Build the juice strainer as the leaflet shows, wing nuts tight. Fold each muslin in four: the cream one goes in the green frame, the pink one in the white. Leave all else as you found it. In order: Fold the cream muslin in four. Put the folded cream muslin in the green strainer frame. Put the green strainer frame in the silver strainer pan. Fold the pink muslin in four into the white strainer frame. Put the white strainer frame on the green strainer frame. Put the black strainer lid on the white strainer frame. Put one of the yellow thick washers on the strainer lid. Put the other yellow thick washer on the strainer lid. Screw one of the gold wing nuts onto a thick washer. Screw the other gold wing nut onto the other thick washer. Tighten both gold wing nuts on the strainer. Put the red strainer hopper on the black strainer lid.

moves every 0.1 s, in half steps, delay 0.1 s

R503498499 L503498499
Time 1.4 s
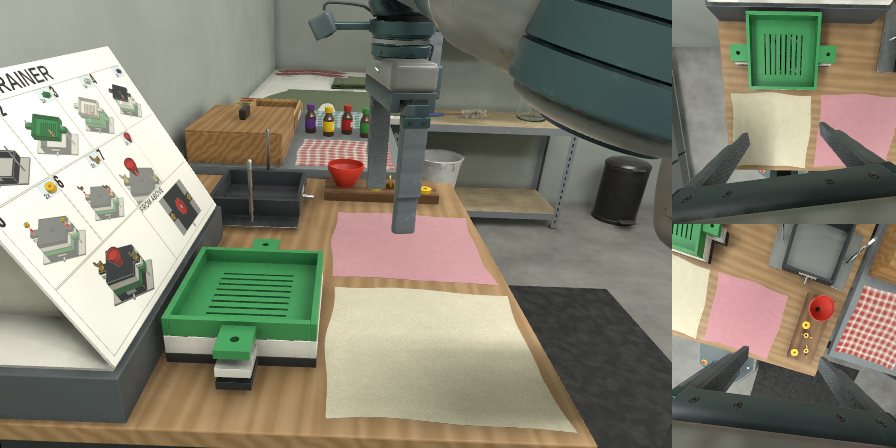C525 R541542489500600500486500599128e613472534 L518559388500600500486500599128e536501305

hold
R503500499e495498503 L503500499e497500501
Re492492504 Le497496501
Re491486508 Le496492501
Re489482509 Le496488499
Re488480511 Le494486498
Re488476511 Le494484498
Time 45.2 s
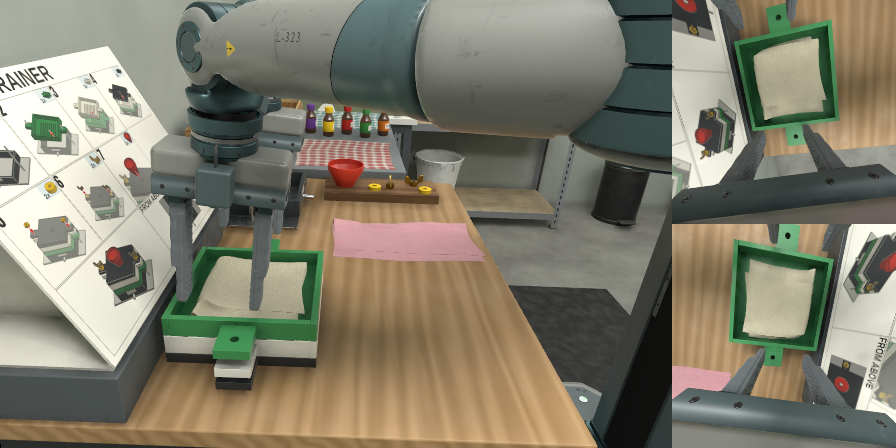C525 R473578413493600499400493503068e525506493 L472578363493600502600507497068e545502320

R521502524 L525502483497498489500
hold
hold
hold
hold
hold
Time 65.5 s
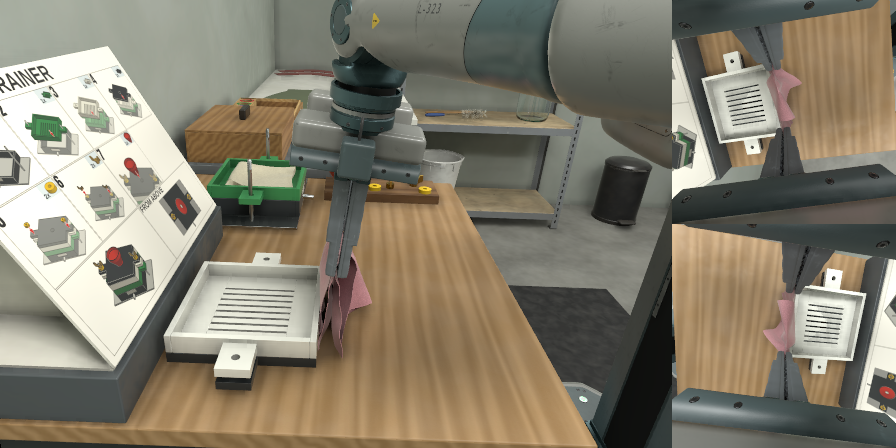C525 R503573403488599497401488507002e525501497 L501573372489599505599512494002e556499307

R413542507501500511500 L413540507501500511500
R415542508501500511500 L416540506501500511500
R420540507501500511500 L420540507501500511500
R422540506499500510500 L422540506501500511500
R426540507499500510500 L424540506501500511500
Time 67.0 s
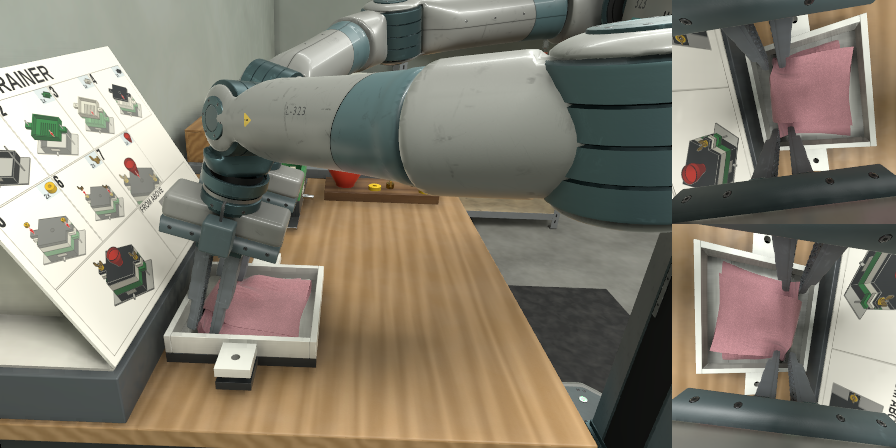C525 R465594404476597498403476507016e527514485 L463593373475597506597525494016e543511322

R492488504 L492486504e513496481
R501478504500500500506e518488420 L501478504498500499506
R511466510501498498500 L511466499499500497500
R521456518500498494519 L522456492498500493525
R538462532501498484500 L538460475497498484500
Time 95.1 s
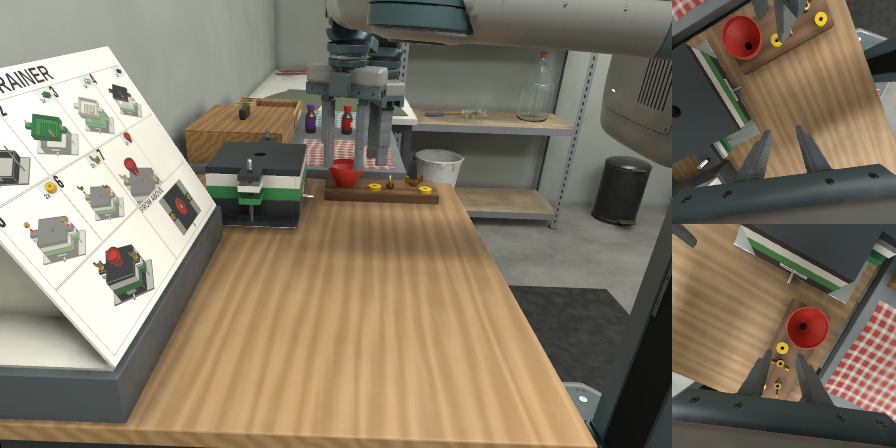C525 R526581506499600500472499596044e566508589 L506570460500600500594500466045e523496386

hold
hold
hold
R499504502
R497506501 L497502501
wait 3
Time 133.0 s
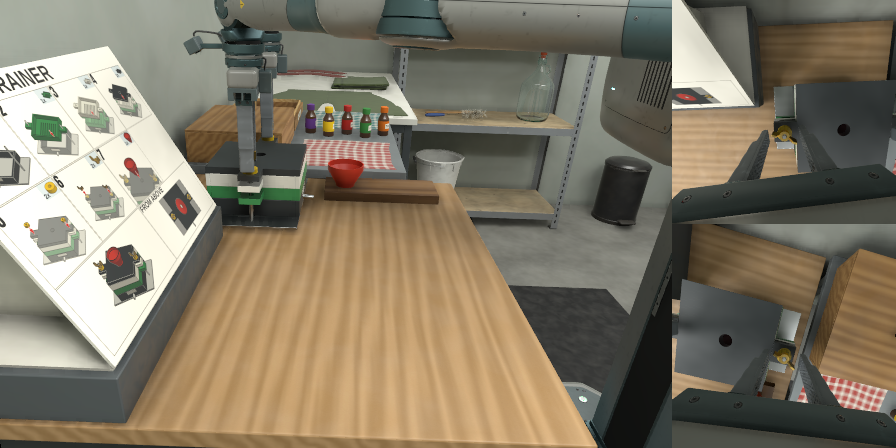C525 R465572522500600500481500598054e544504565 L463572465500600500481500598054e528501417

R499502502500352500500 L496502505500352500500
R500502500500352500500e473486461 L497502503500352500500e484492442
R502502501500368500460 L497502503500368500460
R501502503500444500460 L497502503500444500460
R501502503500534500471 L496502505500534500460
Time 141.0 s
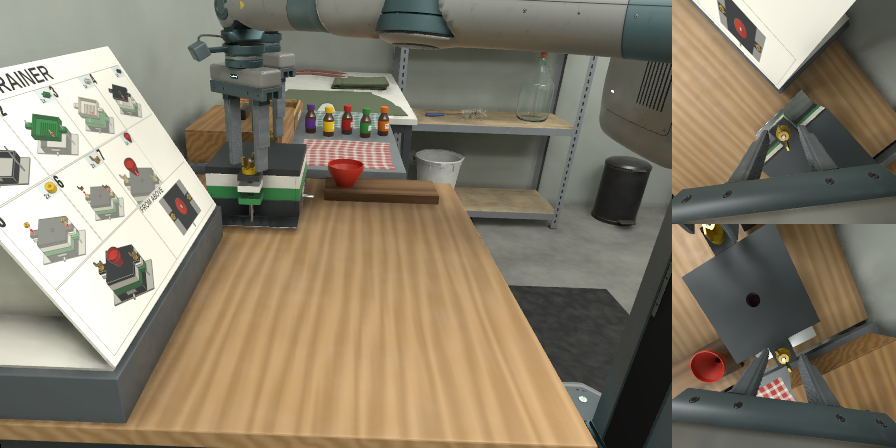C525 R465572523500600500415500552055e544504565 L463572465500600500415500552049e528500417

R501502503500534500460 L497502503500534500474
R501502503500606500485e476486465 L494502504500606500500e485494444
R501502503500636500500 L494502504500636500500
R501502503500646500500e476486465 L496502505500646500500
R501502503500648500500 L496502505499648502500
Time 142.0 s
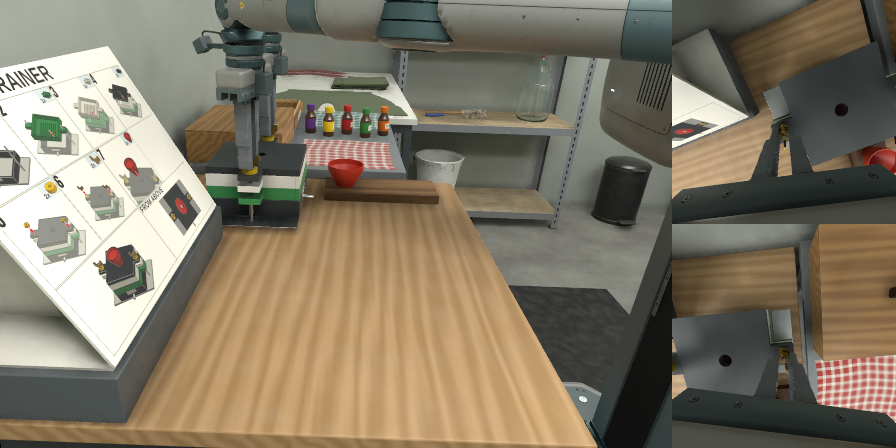C525 R465572522500600500536500593017e544504565 L463572465500600500536500593016e528501416

R501502503500648500500e476486465 L497502503498648499500
R501502503500648500500 L495502503500648500500e482496439
R501502503500648500500 L495502503499648502500
R501502503500648500500 L495502503499648502500
R501502503500640500500 L495502503499640502500
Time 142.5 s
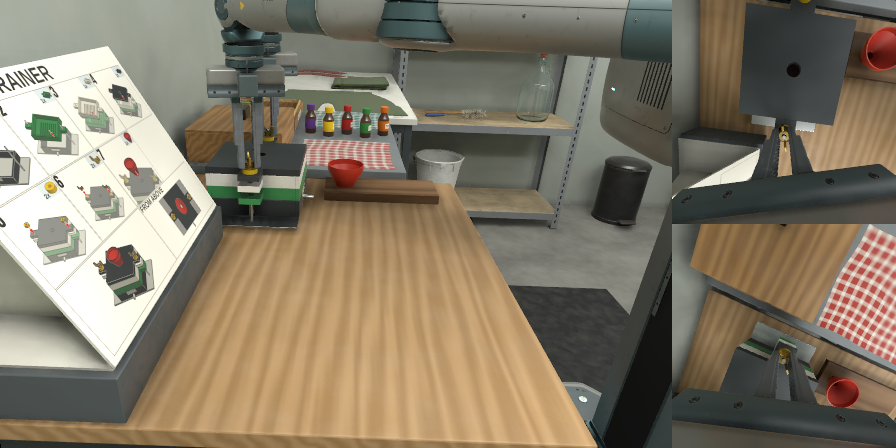C525 R465572522500600500600500505017e543503565 L463573465500600501600500505016e528501416

R501500503500602500500 L495502503499602502500
R501500503500558500500 L495502503499558502500
hold
hold
hold
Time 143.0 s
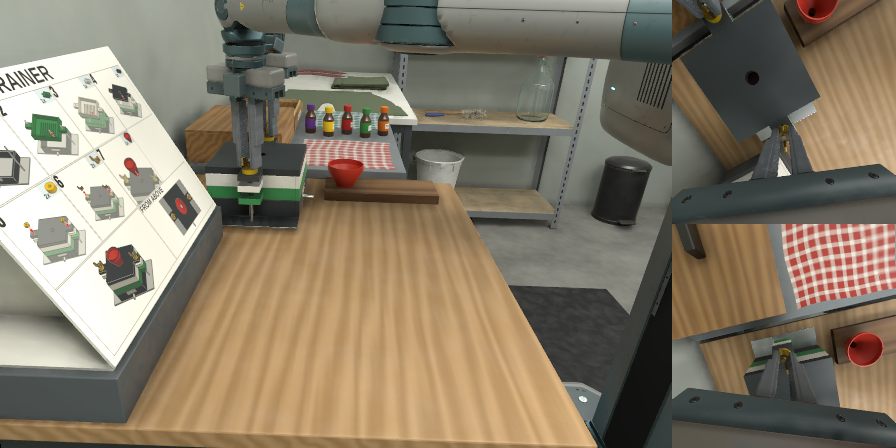C525 R465572522500600500592500461017e543504565 L463573465500600501592500461016e528502416

hold
R501502503500454500538 L493502502499452502538
R501502503500406500500e474486464 L493502502500406500500e484492442
R501502503500368500500 L493502502500368500500
R500502500500356500500 L496502505500356500500
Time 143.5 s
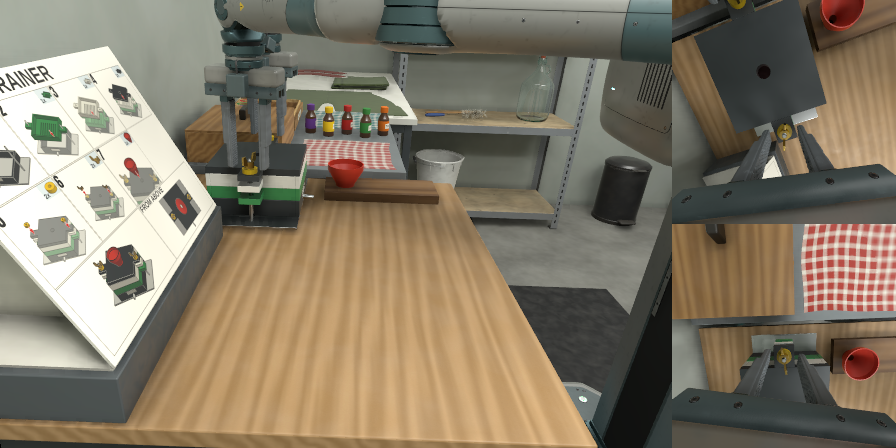C525 R465572523500600500599500489055e544504565 L463573465500600501599500489054e528502416

R499502502500354500500e476486465 L498502506498352499500e486494447
R499504502500352500500 L499502504498352499500
R501504503500352500500 L497502503500352500500
R502502501500352500500e476490465 L497502503500352500500e484494442
R502502501500352500500 L497502503500352500500
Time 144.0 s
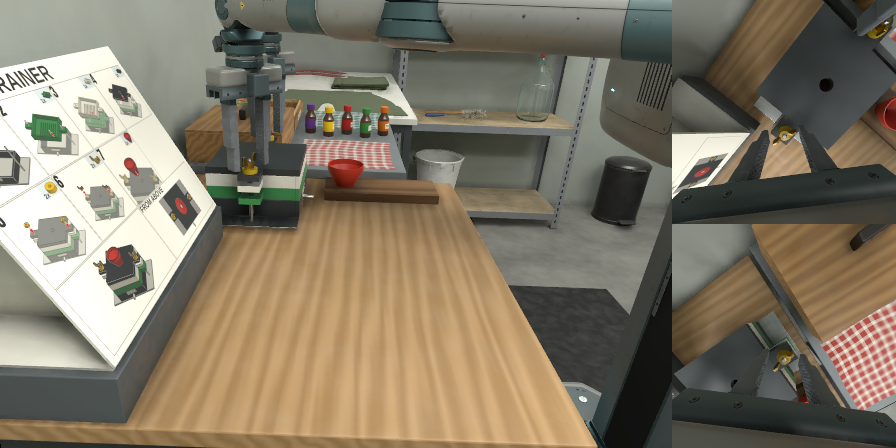C525 R465572523499600500560500580055e544504565 L463572465499600500560500580054e528501417

R502502501500352500500 L496502505501352498500
R501504503500352500500e474488464 L496504505500352500500e485492444
R501504503500352500500 L496504505500352500500
R501502503500352500500 L497502503500352500500
R502502501500352500500 L499502504500352500500
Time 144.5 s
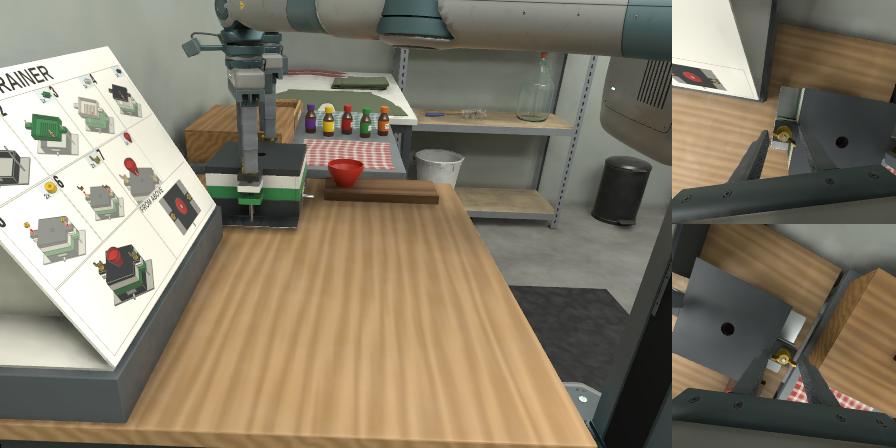C525 R465572523499600500461500592055e544504566 L463573465500600500461500592054e528501417

R501502503500352500500e474494464 L497502503500352500500e484490442
R499502502500368500460e473484461 L496502505500368500460
R499502502500444500460 L496502505500444500460
R502502501500534500473 L496500505500534500460
R501502503500606500500 L495500503500606500489
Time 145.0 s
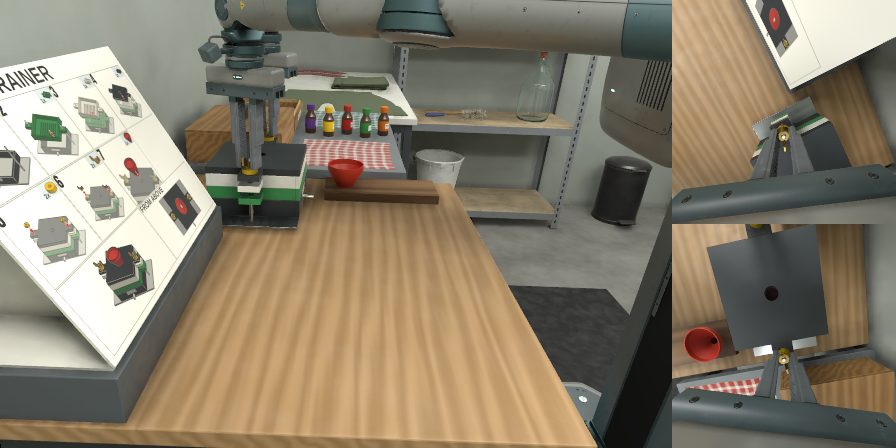C525 R465572522500600500407500536017e544504565 L463573465500600500407500536016e528500417

R501502503500636500500e474484464 L495500503500638500500e482496439
R501502503500646500500 L495500503500646500500
R501502503500648500500 L495500503500648500500
R501502503500648500500 L495500503500648500500
R501502503500648500500e474488464 L495500503500648500500e482496439
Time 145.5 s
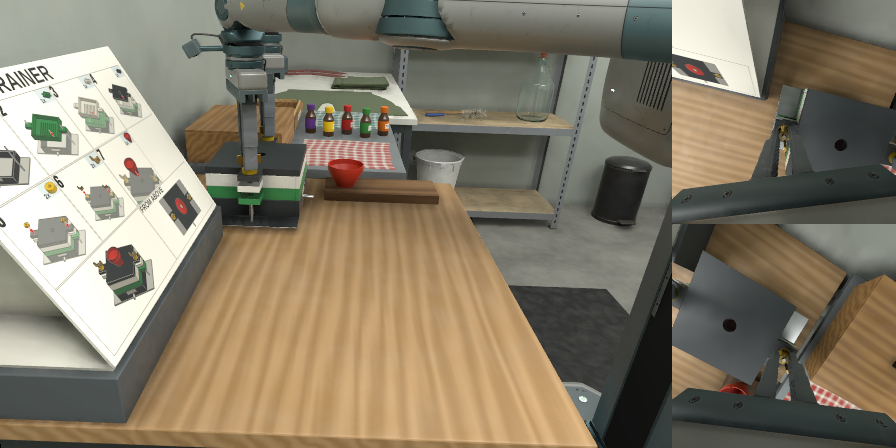C525 R465572522500600500475500597017e544504565 L463573465500600500475500597016e528501417

R501502503500648500500 L495500503500648500500
R501502503500648500500 L495500503500648500500
R501502503500648500500e476484465 L495500503499648502500
R501500503500648500500e476482465 L495500503499648502500e483494437
R501500503500648500500 L495500503499648502500
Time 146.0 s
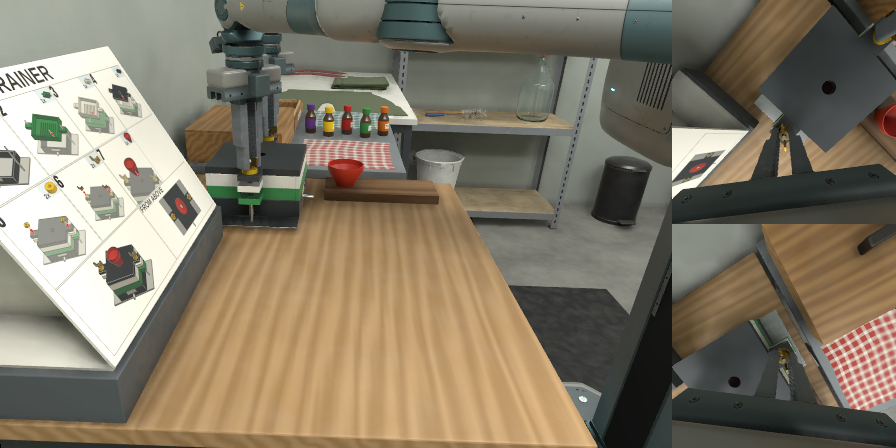C525 R465572522500600500578500563017e544503565 L463573465500600500578500563016e528502417

R501500503500648500500 L495500503500648500500
R501500503500648500500 L495500503500648500500
R501500503500640500500e476486465 L495500503499640502500e482498439
R501500503500602500500 L495500503499602502500
R501500503500558500500
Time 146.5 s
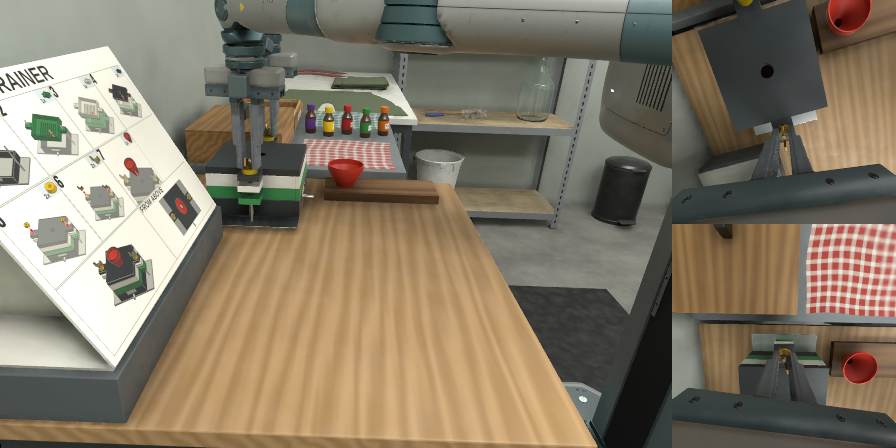C525 R465572522500600500597500477017e544504565 L463573465500600500597500476016e528502416

L495500503500522500500
hold
hold
hold
hold
R501500503500452500538 L495500503499452502538
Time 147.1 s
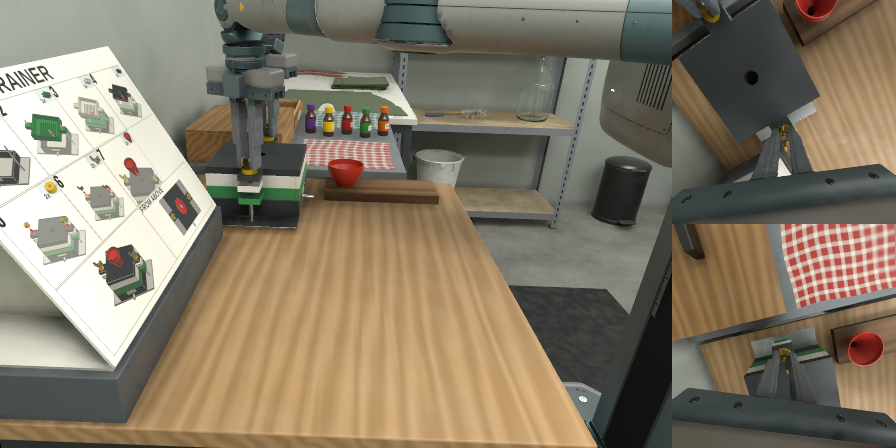C525 R465572522500600500592500461017e543503565 L463573465500600500592500461016e528502417

R501502503500406500500 L495500503499406502500
R501502503500368500500e476488465 L497502503500368500500
R502504501500356500500e474488464 L498504506500356500500e485492444
R499504502500354500500 L497504503501352498500
R499502502500352500500 L496502505500352500500
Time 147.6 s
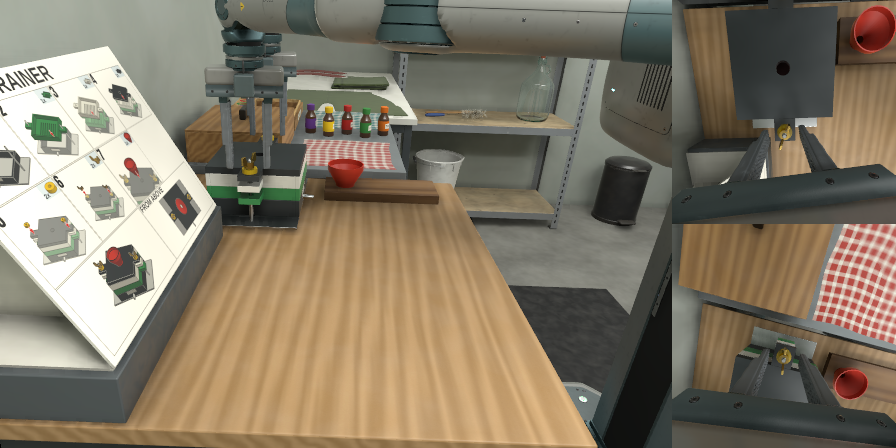C525 R465572523500600500598500519055e544503565 L463573465499600500598501519054e528502416

R501502503500352500500e474488464 L497502503500352500500
R502502501500352500500e476484465 L497502503500352500500e484492446
R502502501500352500500 L497502503500352500500
R502502501500352500500 L496502505501352498500
R501504503500352500500 L498504506501352498500
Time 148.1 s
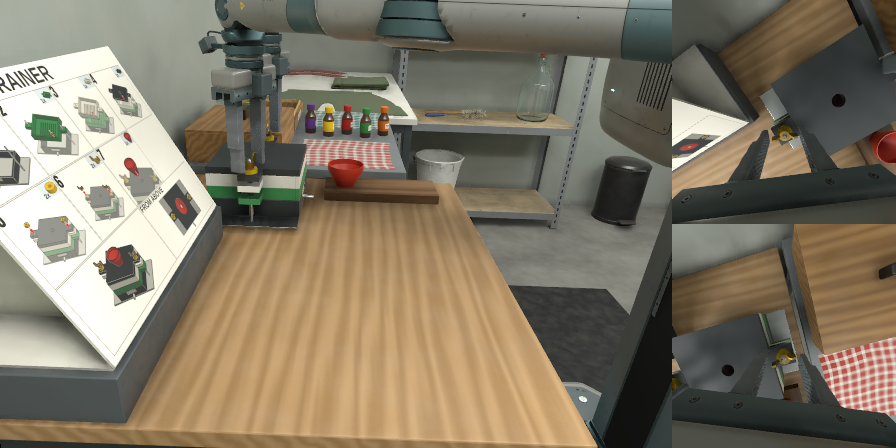C525 R465572522499600500523500597055e544503566 L463573465499600500522500597054e528501417

R501504503500352500500e474496464 L498504506500352500500e485492444
R501504503500352500500e474484464 L497502503500352500500
R501502503500352500500 L497500503500352500500
R501500503500352500500 L497500503500352500500
R500500500500368500460 L496502505500368500460
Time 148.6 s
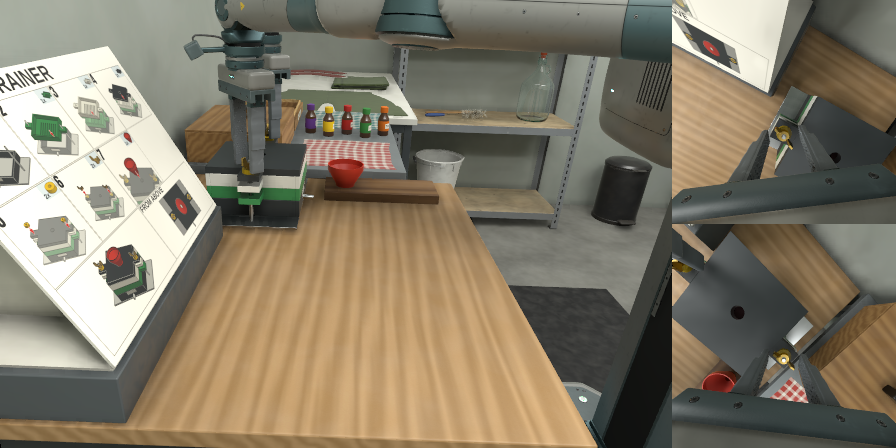C525 R465572523500600500427500569055e544504566 L463573465500600500427500568054e528500417

R500502500500444500460 L496502505500446500460
R499504502500534500460e475488462 L496502505500534500460e484494442
R501504503500604500485 L495502503500606500500
R501504503500636500500 L495502503500636500500
R501504503500646500500e476488465 L497504503500646500471
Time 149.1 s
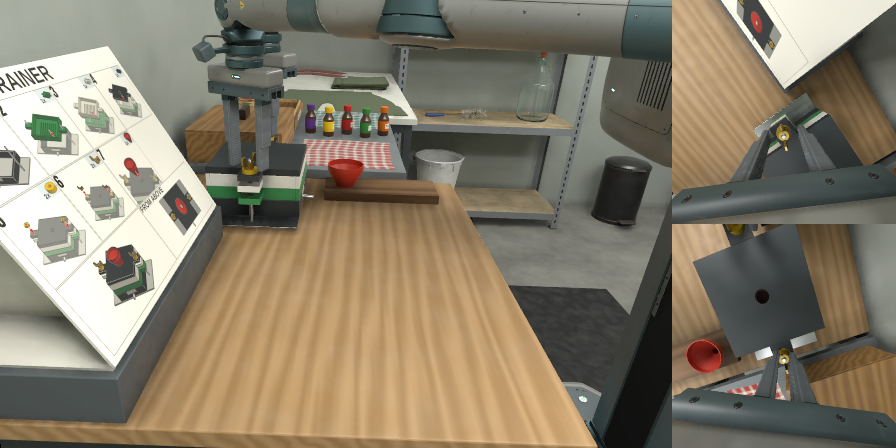C525 R465572522500600500423500564017e544504565 L463573465500600500423500564021e528501417

R501504503500648500500 L496504505500646500500
R501504503500648500500e474488464 L497504503500648500500e484494440
R501504503500648500500 L497504503499648502500
R501504503500648500500e476482465 L497502503499648502500
R501504503500648500500 L497502503499648502500
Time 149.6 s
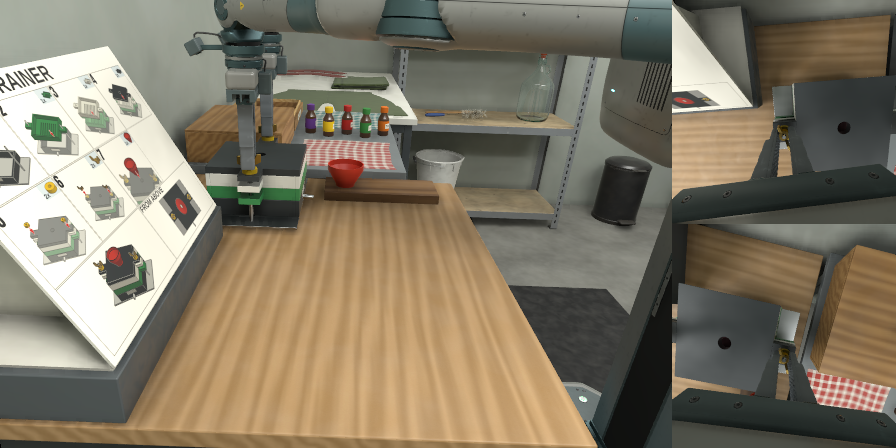C525 R465572522500600500516500599017e544504565 L463573465500600500516500599017e528501416

R501504503500648500500 L497502503498648499500
R501502503500648500500 L497502503498648499500
R501502503500648500500e476488465 L495502503497648501500e485498444
R501502503500648500500 L495502503499648502500
R501502503500648500500 L495502503499648502500
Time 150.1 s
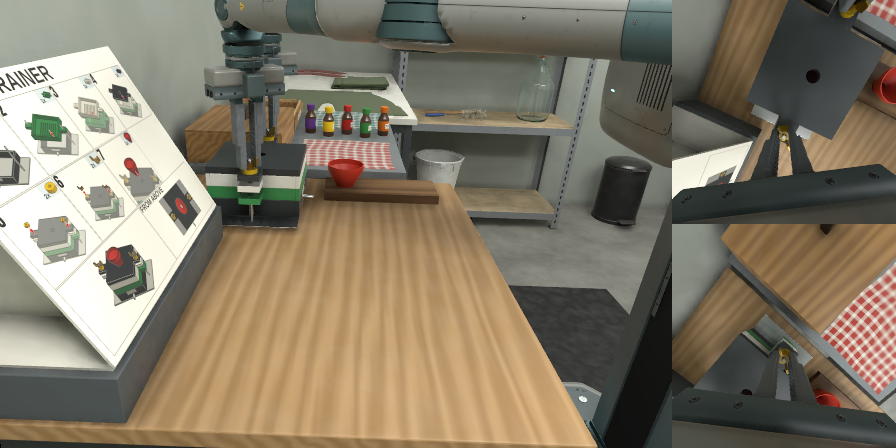C525 R465572522500600500589500546017e543504565 L463573465500600501589500545017e528502417

R501502503500642500500e478486465 L495502503499640502500
R501502503500602500500 L495502503499602502500
R501502503500558500500 L495502503499558502500
hold
hold
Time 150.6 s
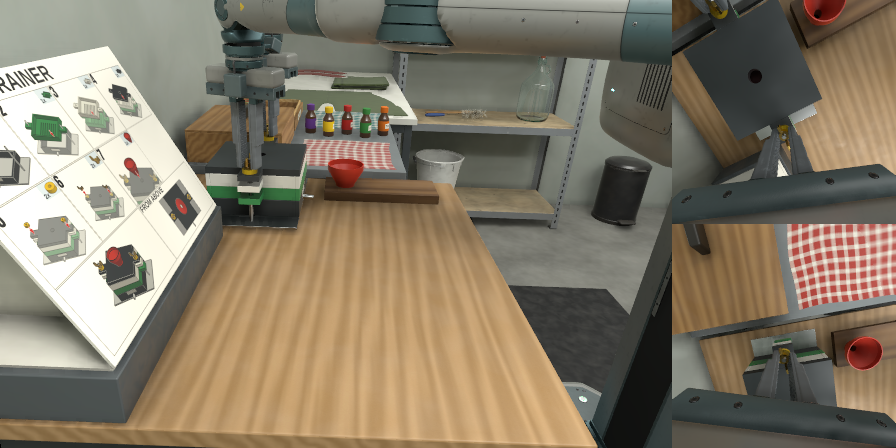C525 R465572522500600500593500462017e543503565 L463573465500600501593500462017e528502416

hold
hold
R501502503500454500538 L495502503499452502537
R501504503500406500500 L495504503499406502500
R500504500500368500500e476492465 L495504503500368500500e484490442
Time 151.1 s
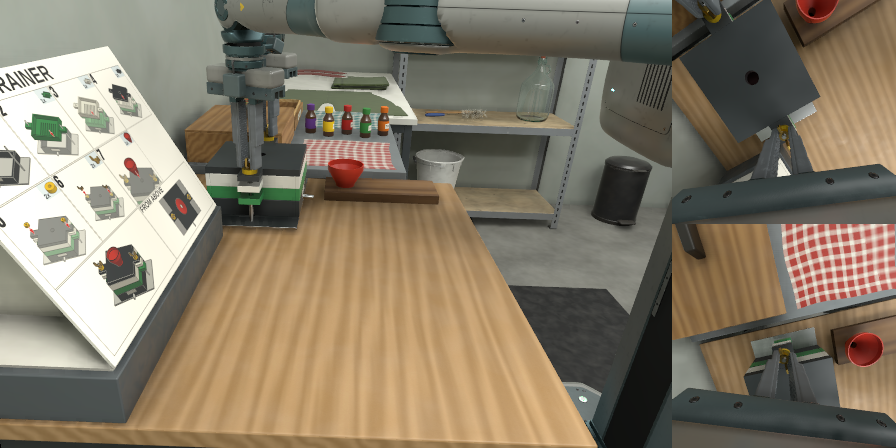C525 R465572523500600500594500465028e543503565 L463573465500600501594500465022e528502416

R500504500500356500500 L497502503500356500500
R500502500500354500500 L495500503500352500500
R501502503498352499500e476488465 L496502505500352500500
R501502503498352499500 L496502505500352500500
R501504503500352500500 L496504505501352498500
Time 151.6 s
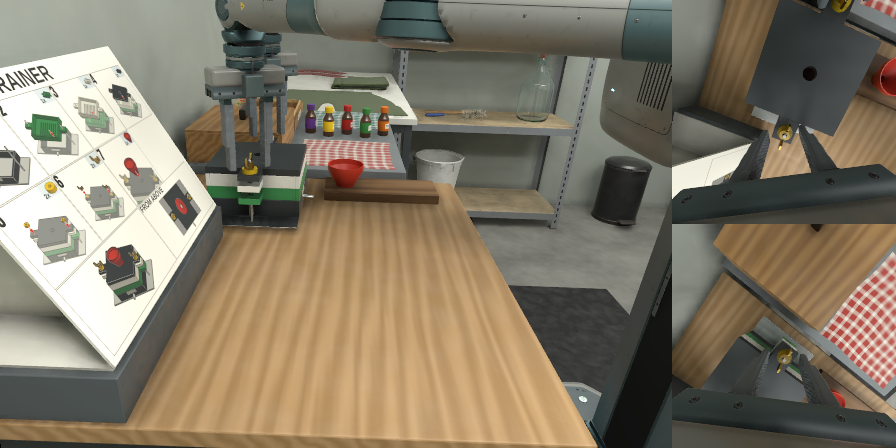C525 R465572522500600500582500557055e543504565 L463573465499600500582500558054e528501416

R501502503500352500500e476488465 L497504503501352498500e484494446
R502504501500352500500 L497502503501352498500
R502502501500352500500 L497502503500352500500
R502502501500352500500e476486465 L498502506500352500500
R501502503500352500500e478484465 L498502506500352500500e485492444
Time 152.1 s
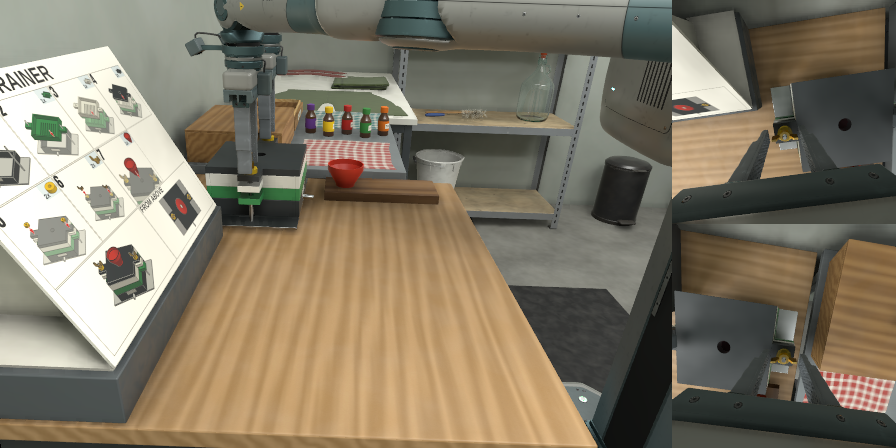C525 R465572522500600500492500600055e544504565 L463573465500600500491500600054e528501417

R499502502500352500500 L496502505500352500500
R499502502500352500500 L497502503500352500500
R501502503500368500460 L497502503500368500460
R501502503500444500460e476486465 L497502503500446500460e484490442
R501502503500534500473 L496502505500536500468
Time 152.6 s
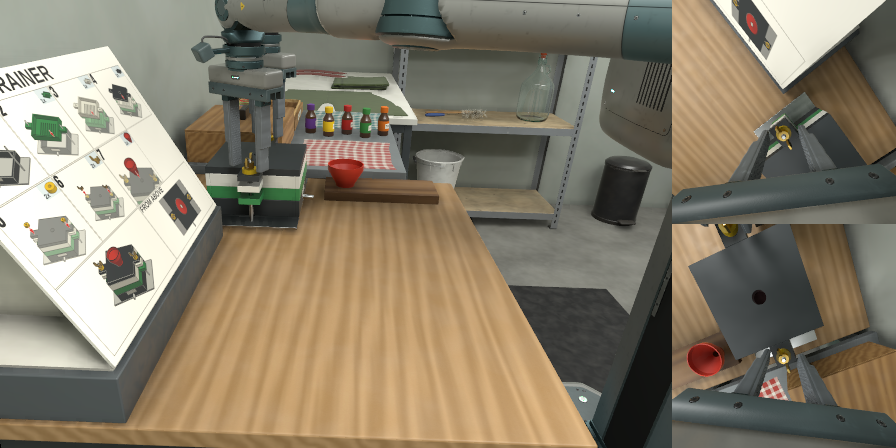C525 R465572522500600500410500544034e543504565 L463573465500600500410500544039e528501417

R501504503500606500500 L494502504500606500500
R501504503500636500500 L494502504500636500500
R501502503500646500500e476486465 L496502505500644500500
R501502503500648500500 L497502503500648500500
R501502503500648500500e476486465 L497502503500648500500e482494439
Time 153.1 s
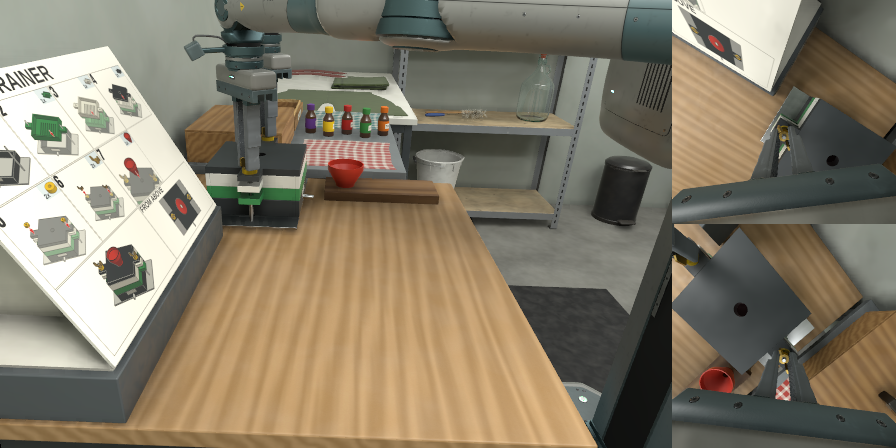C525 R465572522500600500446500584017e544504565 L463573465500600500446500584017e528501417

R501502503500648500500 L497502503500648500500
R501502503500648500500e478488465 L497502503500648500500
R501502503500648500500 L497500503500648500500
R501502503500648500500 L497500503500648500500
R501502503500648500500e476484465 L497500503500648500500
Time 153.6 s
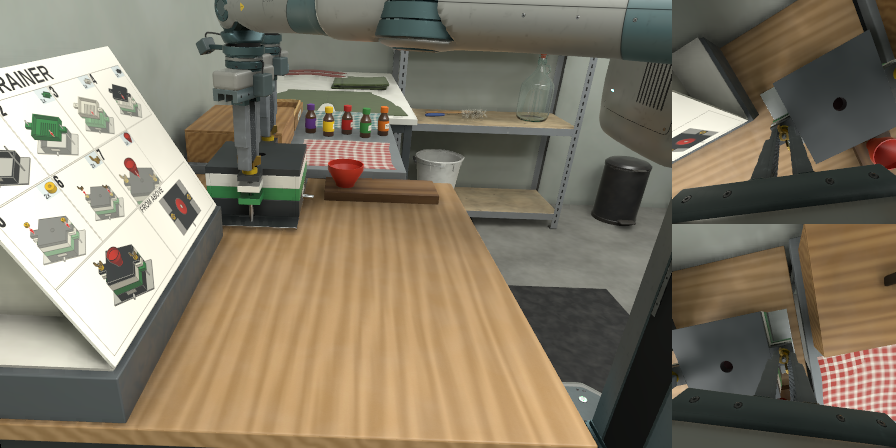C525 R465572522500600500546500589017e544504565 L463573465500600500546500589017e528501417

R501502503500648500500 L495500503500648500500e482496439
R501502503500648500500 L495500503500648500500
R501502503500648500500 L495500503500648500500
R501502503500640500500 L495500503499640502500
R501502503500602500500 L495500503499602502500
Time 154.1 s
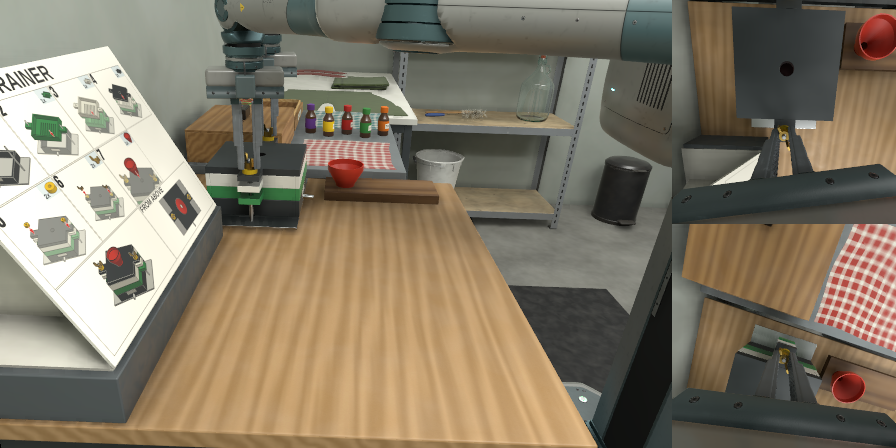C525 R465572522500600500600500495017e543504565 L463573465500600500600500495017e528502417

R501502503500558500500
L495500503499522502500
hold
hold
hold
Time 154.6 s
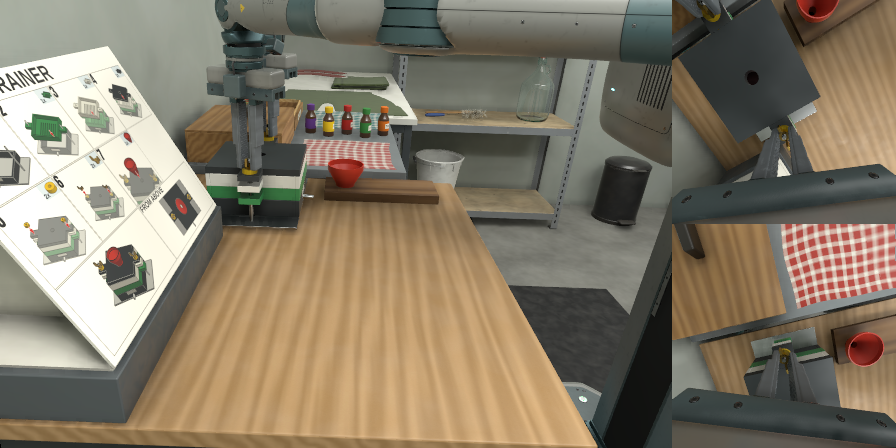C525 R465572522500600500592500461017e543504565 L463573465500600500592500461017e528503417

R501502503500454500538 L495500503500452500537e482490439
R501502503500406500500e476484465 L493500502500406500500
R501502503500368500500 L495502503500368500500
R500502500500356500500 L497504503500356500500
R499502502500354500500e476488465 L496504505500354500500e484494442
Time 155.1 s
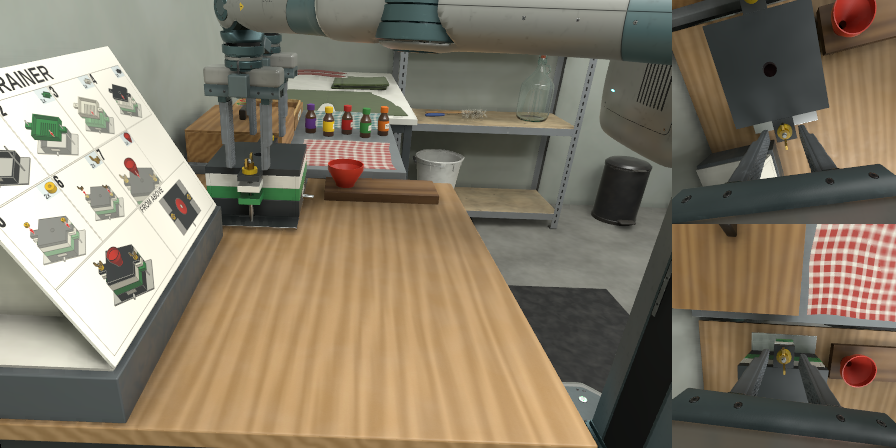C525 R465572523500600500600500509055e544504565 L463573465500600501600500509054e528502416

R499504502500352500500 L496502505500352500500
R501502503500352500500 L496502505500352500500
R502502501500352500500e476488465 L499502504500352500500
R502502501500352500500 L499502504500352500500
R502502501500352500500e476490465 L497502503500352500500e486490447
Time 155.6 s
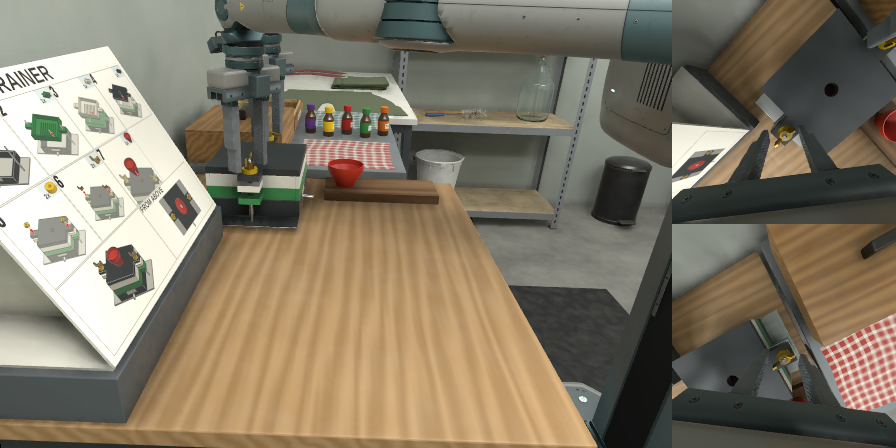C525 R465572523499600500552500586055e544504565 L463573465499600500552500586054e528502416

R501502503500352500500 L497502503501352498500
R501504503500352500500e476488465 L496502505501352498500
R501504503500352500500 L498502506501352498500
R499502502500352500500e478488465 L496502505500352500500e485492444
R502502501500352500500 L497502503500352500500
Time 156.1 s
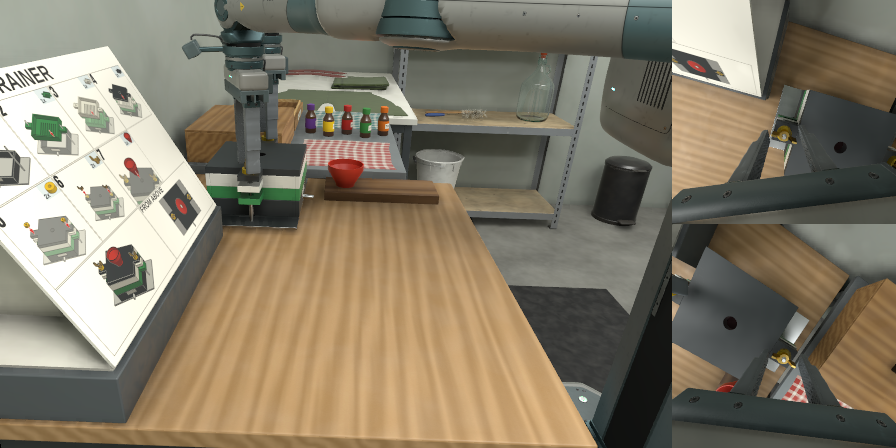C525 R465573523500600500452500588055e544504566 L463573465500600500452500588054e528501417

R502502501500366500460e476486465 L495502503500366500460
R502502501500438500460 L497502503500438500460
R499502502500524500461 L496502505500524500460
R501502503500590500500 L496502505500590500486e484494446
R501502503500620500500 L496502505500620500500
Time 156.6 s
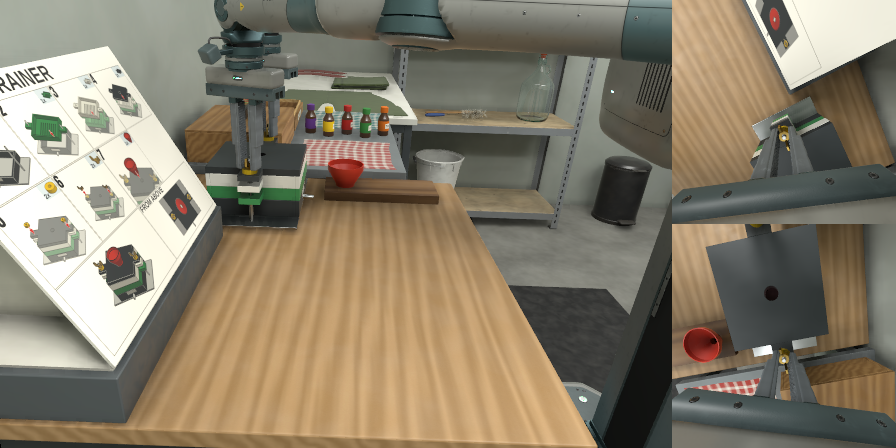C525 R465573522500600500408500539017e544504565 L463573465500600500408500539017e528501417

R501502503498628499500 L496502505500628500500
R501502503498630499500e474484464 L496502505500630500500
R501502503498630499500 L497502503500630500500
R501502503500630500500 L497502503500630500500
R501502503500630500500 L497500503500630500500e481496437
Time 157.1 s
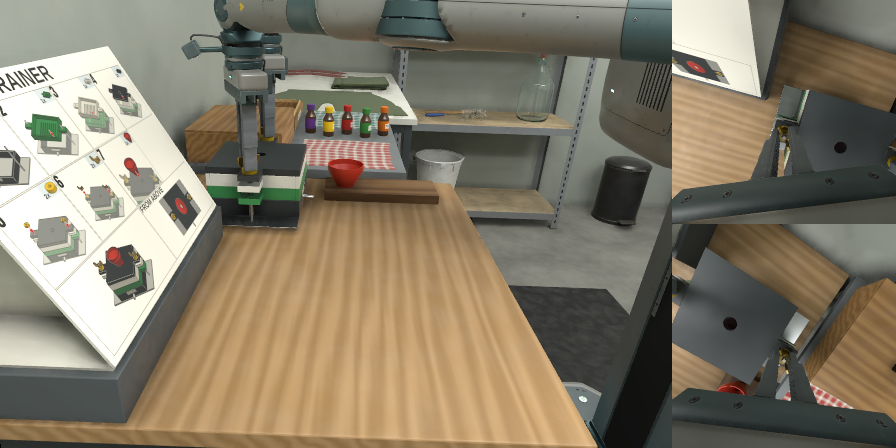C525 R465573522500600500479500598017e544504565 L463573465500600500479500598017e528502417

R501502503500630500500 L497500503500632500500
R501502503500630500500 L497500503499632502500
R501502503500632500500 L497502503499632502500
R501502503500634500500e474486464 L497502503497632501500e482496439
R501502503500634500500 L497500503497634501500
